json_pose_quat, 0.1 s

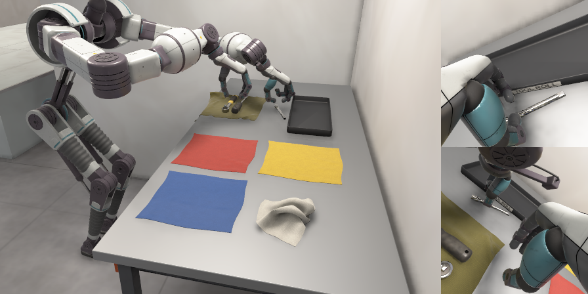R 749 -56 981, -1 0 -100, 99 15 -1, 40, tips 21 28 153, 30 88 154, 6 88 154. L 919 93 904, 0 -1 -100, -92 -39 0, 12, tips 24 -36 133, 26 -81 135, 9 -54 93. Base. Camera 1040 -1446 1435, -22 87 -44, 97 24 0
{"right": {"position": [0.749, -0.056, 0.981], "rotation": [0.003, -0.651, -0.759, 0.004], "gripper": 0.040, "thumb": [0.021, 0.028, 0.153], "index": [0.030, 0.088, 0.154], "middle": [0.006, 0.088, 0.154]}, "left": {"position": [0.919, 0.093, 0.904], "rotation": [0.004, 0.835, -0.551, 0.003], "gripper": 0.012, "thumb": [0.024, -0.036, 0.133], "index": [0.026, -0.081, 0.135], "middle": [0.009, -0.054, 0.093]}, "base": [0.000, 0.000, 0.000]}

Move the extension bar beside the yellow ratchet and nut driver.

{"right": {"index": [0.030, 0.087, 0.154]}, "left": {"position": [0.919, 0.092, 0.901], "gripper": 0.011, "thumb": [0.025, -0.035, 0.133], "middle": [0.008, -0.054, 0.093]}}
